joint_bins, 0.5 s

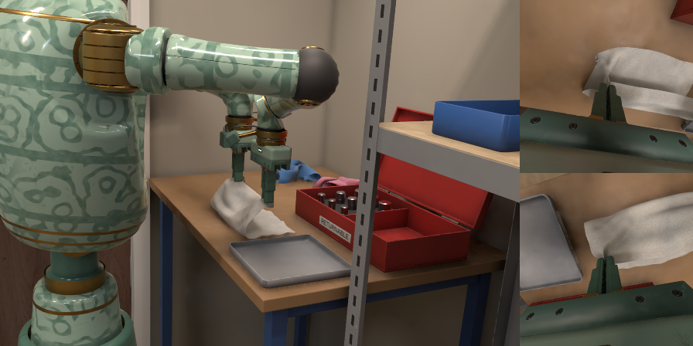R joints 94 28 -106 110 -123 89 -123, 404 -93 85, -1 -1 -100, 0 100 -1, 3. L joints 82 29 -93 110 -136 103 49, 404 89 85, 0 0 -100, 0 -100 0, 3. Torso joints 371. Base. Camera -109 -1181 449, 40 88 -25, 91 -40 5

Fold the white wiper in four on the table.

117 117 125 97 129 118 114 12 119 125 125 102 128 114 114 13 128 128 128 128
